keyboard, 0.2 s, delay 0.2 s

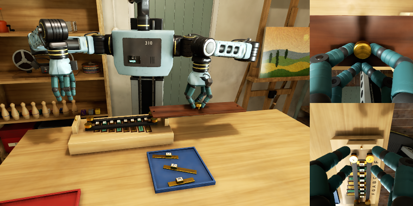R -319 250 638, 0 100 0, -19 0 98, 33, tips 19 -25 131, 19 24 131, -19 24 131, -19 -24 131. L 170 303 694, -1 100 0, -98 -1 -19, 18, tips 19 19 130, 19 -16 131, -19 -4 130, -19 6 130. Base. Camera 442, 0 40 92, 100 -1 0

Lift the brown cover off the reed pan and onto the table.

L> d28 f22 x15
